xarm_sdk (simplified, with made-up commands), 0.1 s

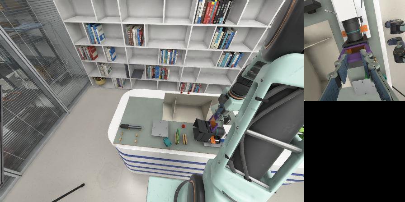R 422 -181 267, 8 0 -100, -100 0 -8, 31. Base. Camera 0 144 787, 69 7 -72, 11 -99 0
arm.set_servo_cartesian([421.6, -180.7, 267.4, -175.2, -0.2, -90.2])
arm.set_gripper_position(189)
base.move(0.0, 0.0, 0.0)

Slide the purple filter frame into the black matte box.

arm.set_servo_cartesian([419.6, -180.9, 262.4, -175.2, -0.2, -90.2])
arm.set_gripper_position(118)
base.move(0.0, -0.1, 0.0)
